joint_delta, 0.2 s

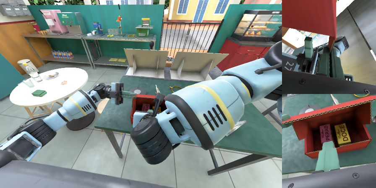R joints 127 6 -108 130 -130 96 126, 414 3 1048, 79 1 -61, 2 -100 0, 0. L joints 67 37 -51 82 -25 71 33, 489 91 1068, -23 -96 16, 54 1 84, 2. Torso joints 463. Base. Head 8 42. Camera 160 11 1387, 73 10 -67, 13 -99 0

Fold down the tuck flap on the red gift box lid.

L490496520506434521355498 B500500500
